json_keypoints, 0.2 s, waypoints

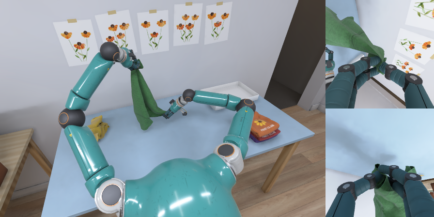R 586 -121 136, 42 48 -77, -76 65 -1, 0, tips 0 -3 140, 12 6 144, -12 7 144. L 611 14 512, 71 -48 -51, 58 -2 82, 0, tips 0 6 143, 12 -6 144, -12 -6 145. Base. Camera -246 116 843, 77 -20 -60, -30 -95 -6
{"right": {"points": [535.7, -178.8, 228.4, 593.9, -127.6, 136.3, 578.8, -114.6, 136.1], "thumb": [0.0, -2.6, 140.3], "index": [11.5, 5.7, 143.7], "middle": [-11.5, 7.0, 144.3]}, "left": {"points": [525.0, 71.4, 573.2, 616.5, 14.1, 519.8, 604.9, 14.4, 503.4], "thumb": [0.0, 5.8, 142.8], "index": [11.5, -5.8, 143.9], "middle": [-11.5, -6.2, 144.7]}, "base": [0.0, 0.0, 0.000]}

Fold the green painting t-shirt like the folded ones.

{"right": {"points": [535.5, -204.1, 242.0, 590.6, -150.5, 149.3, 574.7, -138.3, 149.1], "thumb": [0.0, 17.7, 127.0], "index": [11.5, -13.0, 133.7], "middle": [-11.5, -13.6, 133.1]}, "left": {"points": [523.6, 85.0, 559.5, 612.5, 26.9, 502.5, 600.3, 27.4, 486.6], "thumb": [0.0, -19.7, 125.1], "index": [11.5, 12.6, 134.2], "middle": [-11.5, 14.7, 133.4]}, "base": [0.1, 0.2, 0.000]}
